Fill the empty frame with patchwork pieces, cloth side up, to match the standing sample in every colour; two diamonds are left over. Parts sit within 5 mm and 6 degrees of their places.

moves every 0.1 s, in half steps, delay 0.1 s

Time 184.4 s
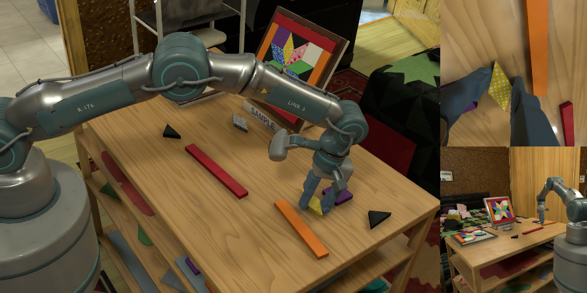C538 R555709460477597500403477502038e481610455

R497482500
R494460505
R488440513500502500500
R472426541500508500500
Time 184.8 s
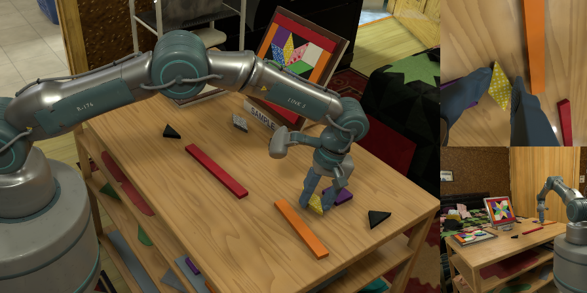C538 R554706461477597500403477502038e480608455

R457424569500512500500
R444436594501516502500
R436456603503520503500
R433478609501520504500
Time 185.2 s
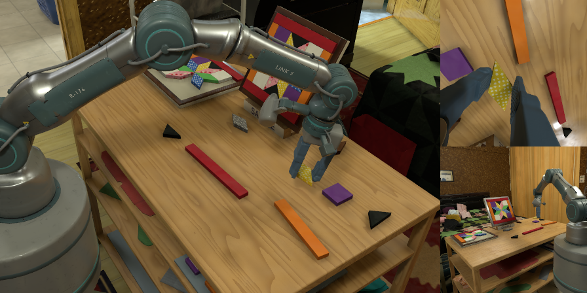C538 R547691474478597502403477510038e473595461

R433490612500520503500
R433496612501520502500
R431496610503520500500
R433496609504520502500
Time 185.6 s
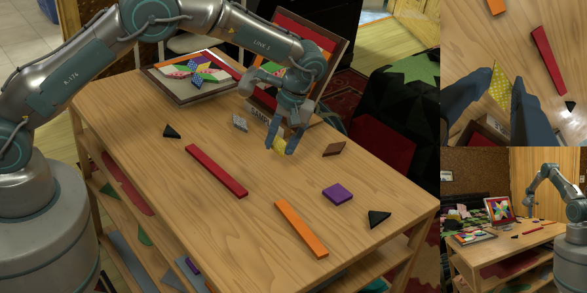C538 R533689497477597505406476524038e465586471

R434496610503522503500
R433498612503522503500
R433498612501520502500
R433496612501520502500
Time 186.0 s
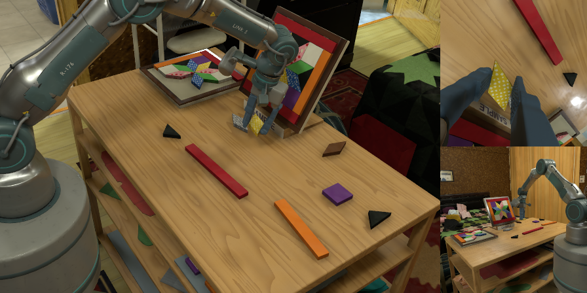C538 R519689520477597510411475538038e457582480

R433496612501520502500
R434496610503520500500
R433498609504520502500
R433498609504520502500
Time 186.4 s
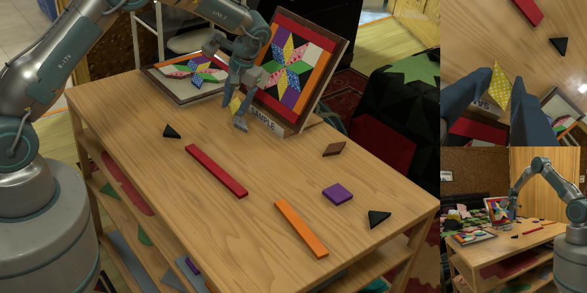C538 R505689544478597513418474551038e450580490

R433498612503520500500
R433496612503520500500
R434498610503520500500
R433506609504520502500
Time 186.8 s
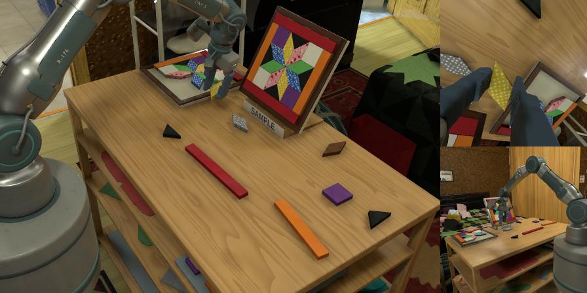C538 R491689567480596517427473562038e443581500

R434518610504520502500
R434528610503520500500
R436532609503520500500
R439532601503520500500
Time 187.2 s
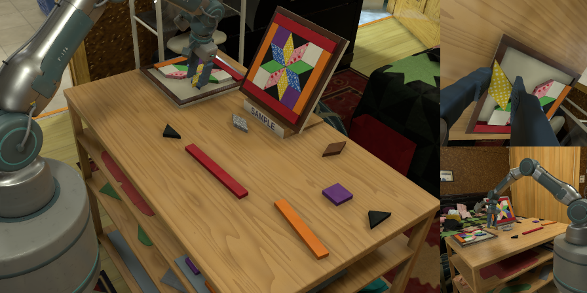C538 R478693591482596521437472572038e437586512

R449528587503518500500
R463518558503512500500
R482508531
R495500510
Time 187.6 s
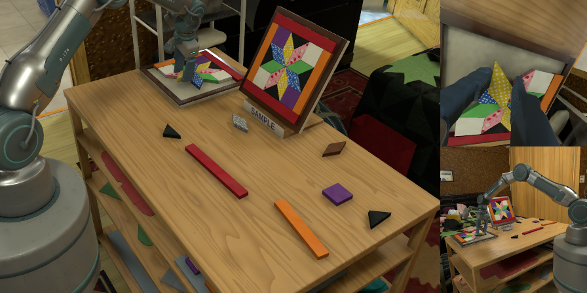C538 R467699609484596523446472580038e432593522

hold
hold
hold
hold
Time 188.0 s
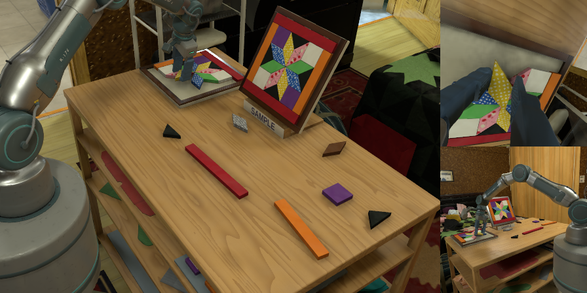C538 R466699611484596524447471579038e432594522

hold
R502498496
R503498495
hold
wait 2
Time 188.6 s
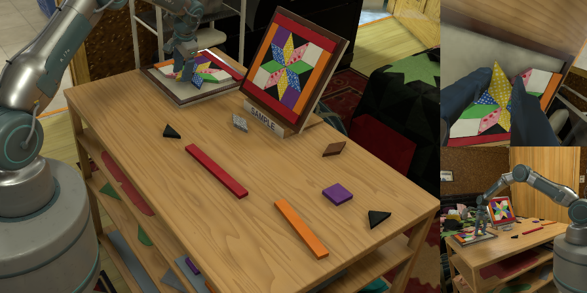C538 R466700610484596524447471579038e432594522

hold
R502500499
R503504497
R502510496503500500500
R500514497
R500514497
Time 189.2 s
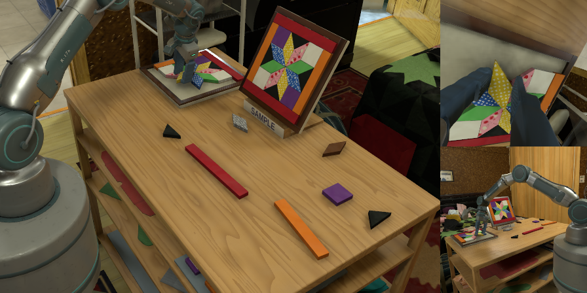C538 R467702610484595525447470579038e433595522

R500512497
R500508500
hold
R500498503
